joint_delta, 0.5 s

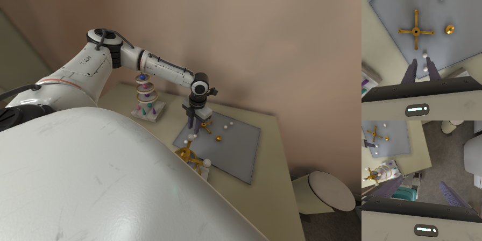R joints 157 38 -115 100 -37 103 -123, 325 -182 474, 0 0 -100, 0 -100 0, 128. L joints 96 53 -115 106 88 -70 48, 436 270 70, 0 1 -100, -7 -100 -1, 32. Torso joints 353. Base. Head 45 49. Camera 126 55 560, 47 46 -75, 70 -71 0

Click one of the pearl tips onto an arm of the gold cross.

R500500500500500499500500 L483476503490491513513500 B500500500
